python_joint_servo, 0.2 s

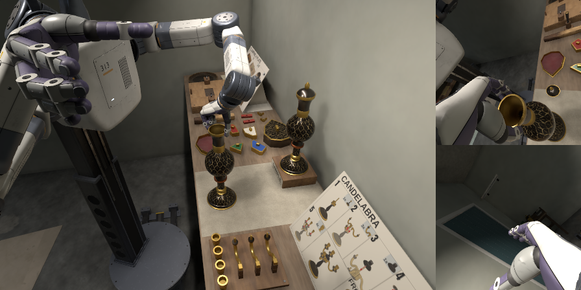R joints 66 69 -16 128 21 -99 136, 492 -453 802, 100 -1 2, -1 -100 -1, 96, tips 15 -12 123, 21 106 124, 4 106 125, -13 107 122, -28 104 102. L joints 95 14 -103 88 123 -104 -133, 428 54 355, 0 0 -100, 89 -45 0, 60, tips 16 -10 124, 24 -85 126, 6 -85 125, -10 -42 56, -22 -42 51. Torso joints 885. Base. Camera 665 -672 884, -25 75 -62, 96 28 -5
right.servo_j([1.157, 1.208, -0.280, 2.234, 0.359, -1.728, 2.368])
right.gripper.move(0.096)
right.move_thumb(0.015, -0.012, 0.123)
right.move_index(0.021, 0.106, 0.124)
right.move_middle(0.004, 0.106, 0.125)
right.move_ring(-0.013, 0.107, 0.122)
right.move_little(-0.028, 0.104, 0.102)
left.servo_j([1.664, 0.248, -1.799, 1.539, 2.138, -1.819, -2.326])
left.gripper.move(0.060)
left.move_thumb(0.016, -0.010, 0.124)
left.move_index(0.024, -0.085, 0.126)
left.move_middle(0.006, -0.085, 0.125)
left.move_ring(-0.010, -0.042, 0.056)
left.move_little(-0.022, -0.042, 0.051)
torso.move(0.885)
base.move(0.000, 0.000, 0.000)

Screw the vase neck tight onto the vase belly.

right.servo_j([1.159, 1.205, -0.283, 2.233, 0.357, -1.728, 2.367])
left.servo_j([1.699, 0.204, -1.844, 1.552, 2.096, -1.846, -2.487])
left.gripper.move(0.045)
left.move_thumb(0.015, -0.024, 0.123)
left.move_index(0.023, -0.079, 0.126)
left.move_middle(0.006, -0.077, 0.124)
left.move_ring(-0.010, -0.043, 0.056)
left.move_little(-0.021, -0.041, 0.051)
